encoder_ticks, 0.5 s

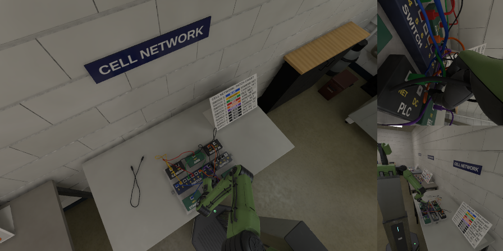R joints -51 28 104 -109 100, -101 -384 936, -75 15 -65, -24 -97 5, 2, tips 15 33 124, 16 56 126, 7 45 64, -10 42 57. Torso joints 935. Base. Camera 146 -369 2116, -26 -33 -91, -82 57 2
1469,2363,3229,808,3181,2,15,33,124,16,56,126,7,45,64,-10,42,57,935,0,0,2048

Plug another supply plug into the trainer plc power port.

1469,2361,3218,830,3192,0,16,40,123,17,48,123,7,45,64,-10,43,56,935,0,0,2048
